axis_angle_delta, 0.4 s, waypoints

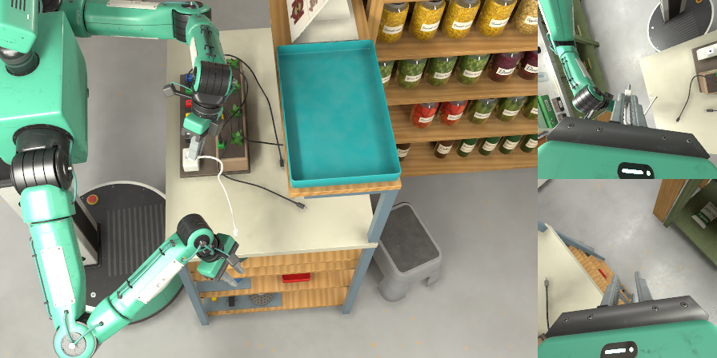R 484 -478 202, 38 -27 -89, -58 -82 1, 28. L 431 -243 457, -32 -32 -89, 48 75 -45, 11. Base. Camera 512 -987 1649, 6 47 -88, 99 -15 -1

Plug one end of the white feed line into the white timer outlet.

right position: 0.0 0.0 0.0; rotation: -0.82 -0.28 0.50 0.3
left position: 0.1 0.0 0.0; gripper: 0.0
base: 0.0 0.0 0.0
